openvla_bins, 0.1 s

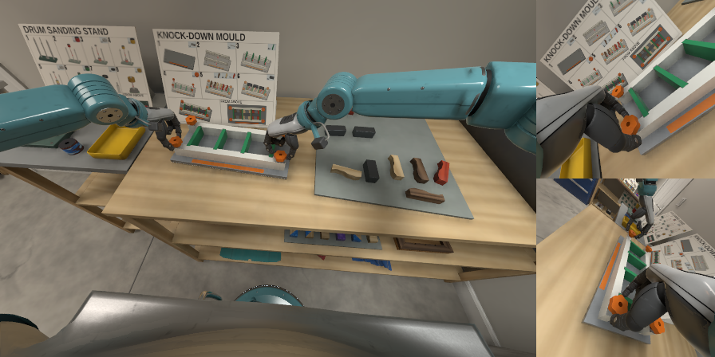R 34 -74 524, 0 57 82, -90 -35 25, 24, tips 14 19 124, 15 73 125, 7 43 70. L -290 -118 555, -1 57 82, -13 81 -57, 24, tips 15 -19 125, 15 -74 125, 6 -43 72. Base. Camera 1290, 0 -57 -82

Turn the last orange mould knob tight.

129 128 128 128 111 102 63 128 128 128 128 128 128 128 128 128 128 128 128 127 110 101 63 128 128 128 128 128 128 128 128 128 128 128 128
